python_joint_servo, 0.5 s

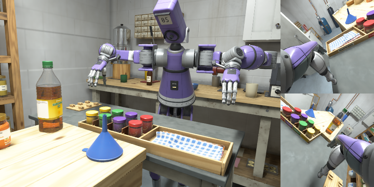R joints 113 114 -79 138 76 -59 33, 357 -392 172, 5 0 -100, 100 -7 5, 96, tips 15 -12 123, 21 101 126, 4 106 125, -13 107 122. L joints 119 78 -88 126 62 -63 49, 492 268 162, 9 -1 -100, -99 11 -9, 96, tips 15 12 123, 21 -106 124, 4 -106 125, -12 -107 121. Torso joints 416. Base. Camera 1385 151 333, -94 -27 -18, -28 96 3
right.servo_j([1.976, 1.990, -1.385, 2.402, 1.323, -1.024, 0.577])
right.gripper.move(0.096)
right.move_thumb(0.015, -0.012, 0.123)
right.move_index(0.021, 0.101, 0.126)
right.move_middle(0.004, 0.106, 0.125)
right.move_ring(-0.013, 0.107, 0.122)
left.servo_j([2.076, 1.363, -1.536, 2.206, 1.084, -1.092, 0.850])
left.gripper.move(0.096)
left.move_thumb(0.015, 0.012, 0.123)
left.move_index(0.021, -0.106, 0.124)
left.move_middle(0.004, -0.106, 0.125)
left.move_ring(-0.012, -0.107, 0.121)
torso.move(0.416)
base.move(0.000, 0.000, 0.000)

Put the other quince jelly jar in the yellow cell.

right.servo_j([1.976, 2.092, -1.392, 2.394, 1.420, -0.969, 0.413])
right.move_index(0.021, 0.106, 0.124)
right.move_ring(-0.013, 0.106, 0.122)
left.servo_j([2.077, 1.363, -1.536, 2.207, 1.083, -1.093, 0.850])
left.move_middle(0.004, -0.107, 0.125)
